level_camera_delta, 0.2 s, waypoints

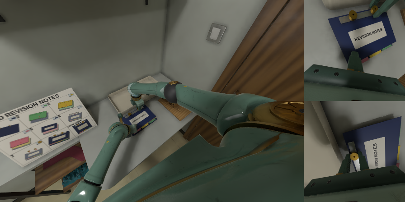R -103 639 464, 1 100 -1, 60 -1 -80, 24. L -133 644 301, 13 86 49, 98 -18 5, 0. Base. Head -31 50. Camera 681, 0 77 64, 100 0 0

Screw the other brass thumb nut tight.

R500499501501555500476 L499504499499500500500 B500500500
